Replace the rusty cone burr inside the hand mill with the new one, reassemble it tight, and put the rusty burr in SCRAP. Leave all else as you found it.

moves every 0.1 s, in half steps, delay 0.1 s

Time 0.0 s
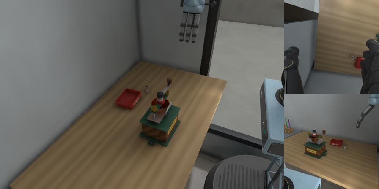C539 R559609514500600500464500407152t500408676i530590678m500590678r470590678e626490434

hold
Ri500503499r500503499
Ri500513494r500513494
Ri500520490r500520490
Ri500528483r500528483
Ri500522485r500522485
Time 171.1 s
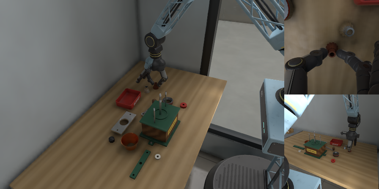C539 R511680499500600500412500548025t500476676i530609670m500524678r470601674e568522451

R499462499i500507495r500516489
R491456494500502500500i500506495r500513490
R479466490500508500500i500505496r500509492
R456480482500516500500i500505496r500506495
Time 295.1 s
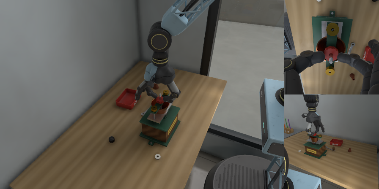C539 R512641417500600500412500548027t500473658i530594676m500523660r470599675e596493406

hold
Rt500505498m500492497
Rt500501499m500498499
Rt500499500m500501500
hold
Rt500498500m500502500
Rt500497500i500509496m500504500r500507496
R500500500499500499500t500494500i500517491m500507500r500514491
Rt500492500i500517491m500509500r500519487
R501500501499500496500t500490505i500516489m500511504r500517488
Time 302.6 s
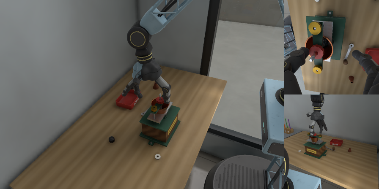C539 R503641421512599493413514547106t500433675i530624657m500562678r470622660e582500410

R455502486t500504501
R453500505t500505501
R458502523t500506501
R471502539t500507501
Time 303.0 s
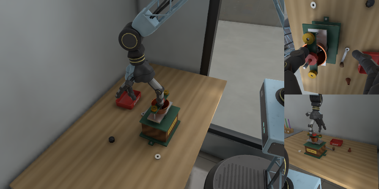C539 R494641419513599493413514547107t500432676i530624657m500562678r470622660e576504410

R489502551501500501500
R511502555t500506500
R530504552t500502500
R540502533
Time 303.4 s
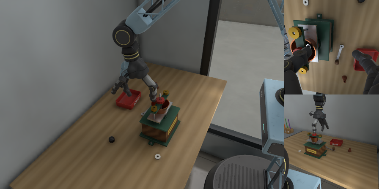C539 R492641428513599493414514549098t500441676i530624657m500562678r470622660e576504414

R547500518t500496500
R550500501t500493500
R546502481t500490499
R534500463t500490499
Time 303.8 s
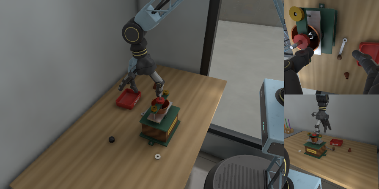C539 R501642431512599493413514548096t500443676i530624657m500562678r470622660e581501414

R519500452t500490499
R497500446t500492499
R481502454
R467502468
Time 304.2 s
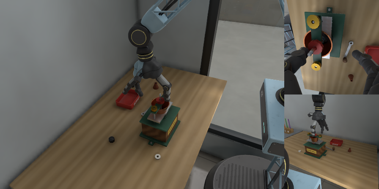C539 R503642422512599494413514547107t500432675i530624657m500562678r470622660e582500410

R460500481t500501500
R456500496t500503501
R456500513t500504501
R465502533t500505501
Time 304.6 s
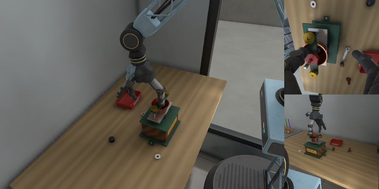C539 R494642419512599494413514548109t500430675i530624657m500562678r470622660e577503410

R481502545t500506501
R492496545t500507501
R498486537t500507501
R501484507
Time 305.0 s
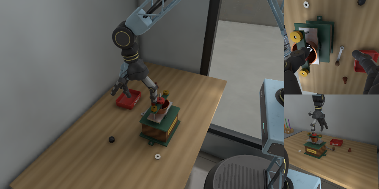C539 R490641426513599493414514549102t500437676i530624657m500562678r470622660e574505413

R507488462t500499500
R525496443
R548500454t500498499
R565504474
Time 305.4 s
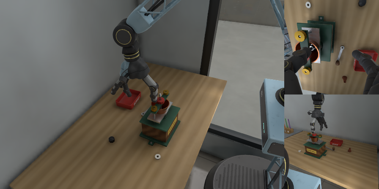C539 R493639420512599494413514548102t500437676i530625657m500562678r470622660e579502409

R572514484t500499500
R568518494t500499500
R564512504
R547502509
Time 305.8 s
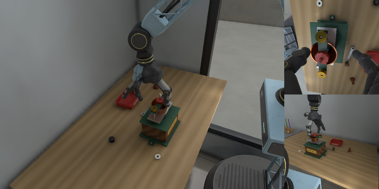C539 R507642417512599494413513548103t500435676i530625657m500562678r470622660e587497408

R524500507
hold
hold
hold
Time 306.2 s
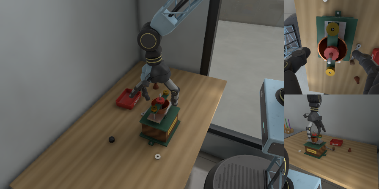C539 R512642418512599494413513548103t500435676i530625657m500562678r470622660e589497409

R501500499501500501500t500502500m500498500r500503497
R501500499503500506500t500505500m500495500
R501500499504500510500t500505500m500495500
R500500500504500510500m500495500
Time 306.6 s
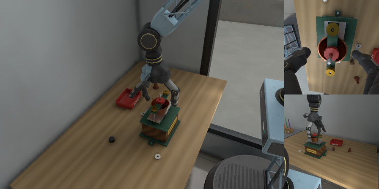C539 R512642418510599495413511548098t500438676i530625657m500559678r470621660e591496408

R501502499506500508500m500495500
R501500499506500508500t500502500m500495500
R501500499504500510500t500503500m500495500
R501502501503500508500t500503500m500495500
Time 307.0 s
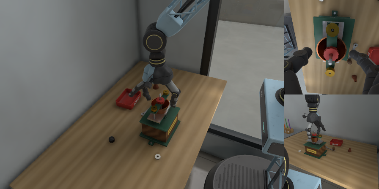C539 R512642417503600498412504548090t500440676i530625657m500554678r470621660e594494406

Rt500504500m500495500
R500500500501500501500m500495500
Rt500504500m500495498
Rt500505500m500495496
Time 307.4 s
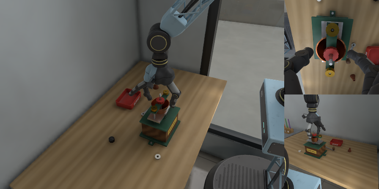C539 R512642418500600500412500548081t500444676i530625657m500548678r470621660e595494406

Rt500505500m500494493
Rt500505500m500495492
Rt500505499m500496493
Rt500505497m500496493
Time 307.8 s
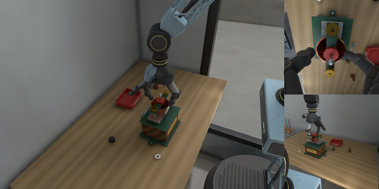C539 R512642417500600500412500548066t500450676i530625657m500539669r470621660e595494406

Rt500505495m500496492
Rt500505492m500496493
Rt500505493m500496496
Rt500505492m500495499
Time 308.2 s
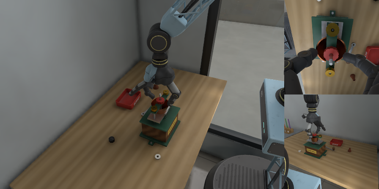C539 R512642417500600500412500548055t500456670i530625657m500535661r470621660e595494406

Rt500504493m500495500
Rt500503493m500495500
Rt500503495m500495500
Rt500503497m500495500
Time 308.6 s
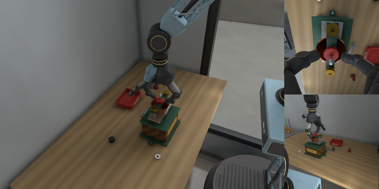C539 R512642417500600500412500548042t500463659i530625657m500528660r470621660e595494406

Rt500503499m500495500
R500500500500492500500t500504500m500495500
R500500500500462500500m500495500
R500500500500428500500t500503500m500495500
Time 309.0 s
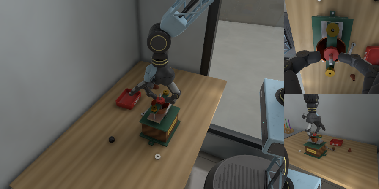C539 R512642417500600500410500544034t500466658i530625657m500523660r470621660e595494407

R501500499500406500500t500505500m500501500
R503500497500402500500t500506500m500501500
R501502496500418500500t500506500
R501502499500456500500t500505500
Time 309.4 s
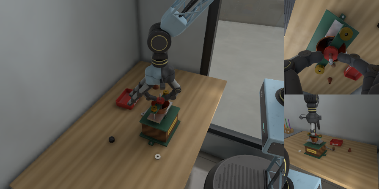C539 R512642417500600500401500483030t500471658i530625657m500524660r470621660e595494410

R500500500t500505500
Rt500501499m500496498
Rt500502498i500497503m500493497r500502498
R499500501500502500500t500503497i500495504m500492497r500500499
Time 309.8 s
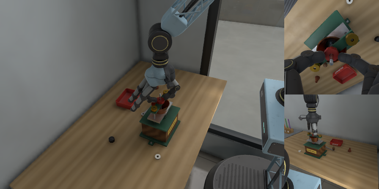C539 R512642417500600500404500472027t500473659i530624657m500524660r470621660e595494411

R500500500i500494505r500499500
Rt500505498i500493506
Ri500494504m500492497r500502499
R501500501500502500500t500506497i500494504r500503498
